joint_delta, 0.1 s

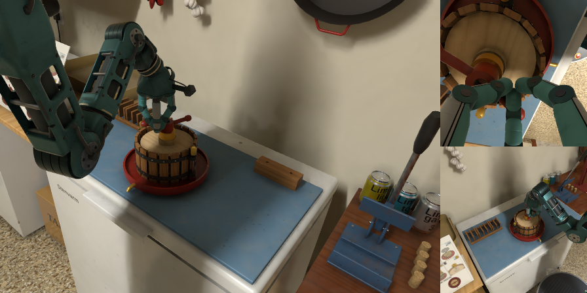R joints -8 7 125 -21 -96 -155, 441 9 180, 1 1 -100, -89 45 0, 1, tips 0 -10 153, 10 6 153, -5 3 150. Torso joints 811. Base. Camera -188 -418 611, 78 30 -54, 41 -91 8

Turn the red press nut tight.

R480498499490496510507t500500500i500500501m490506504 B500500500
